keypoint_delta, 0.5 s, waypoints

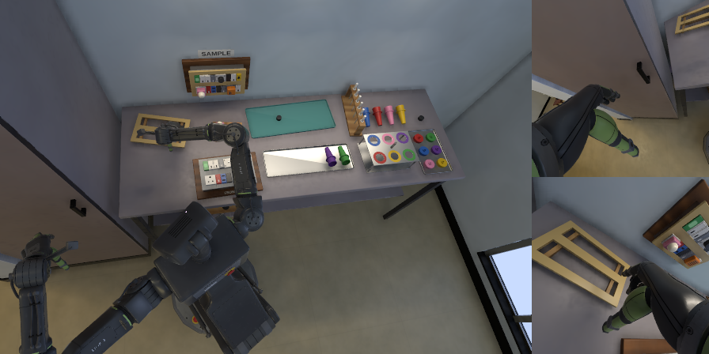R -292 1284 780, 0 100 1, 7 -1 100, 70, tips 15 -11 123, 16 105 124, 6 43 78, -10 40 66, -21 39 60. L -551 1072 204, 0 100 0, 63 0 -78, 96, tips 15 12 123, 21 -106 124, 4 -106 125, -13 -107 122, -28 -104 102. Base. Camera 1377, 10 90 42, 99 -11 0

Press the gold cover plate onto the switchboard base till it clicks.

R482499522502501521499501478t500516497i499485501m501501496r500500499l500500500 L500500500500500500500500500 B500500500
